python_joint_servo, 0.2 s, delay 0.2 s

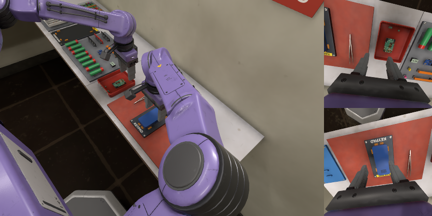R joints 126 7 57 84 106 84 -140, 500 9 864, 0 0 -100, 9 100 0, 60. L joints 128 37 48 90 -33 -90 59, 548 225 864, 0 0 -100, 9 100 0, 50. Torso joints 590. Base. Camera 215 -264 1406, 46 39 -80, 71 -70 6
right.servo_j([2.195, 0.127, 0.991, 1.472, 1.856, 1.468, -2.439])
right.gripper.move(0.060)
left.servo_j([2.242, 0.652, 0.835, 1.576, -0.572, -1.572, 1.033])
left.gripper.move(0.050)
torso.move(0.590)
base.move(0.000, 0.000, 0.000)

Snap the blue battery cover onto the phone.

right.servo_j([2.386, 0.435, 0.935, 1.798, 1.832, 1.498, -2.476])
left.servo_j([2.242, 0.653, 0.835, 1.576, -0.573, -1.572, 1.032])
